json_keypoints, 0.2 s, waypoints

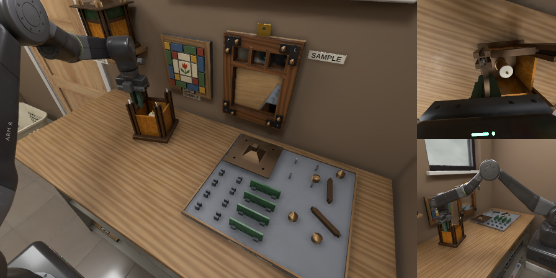R 687 291 132, 1 -1 -100, 31 -95 1, 12. Base. Camera 186 -351 596, 64 40 -66, 51 -86 -3
{"arm": {"points": [685.9, 291.5, 251.6, 681.6, 305.7, 131.4, 691.5, 275.5, 131.7]}, "base": [0.0, 0.0, 0.000]}

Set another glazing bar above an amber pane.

{"arm": {"points": [686.5, 291.7, 251.5, 683.9, 300.2, 131.4, 690.1, 281.2, 131.6]}}
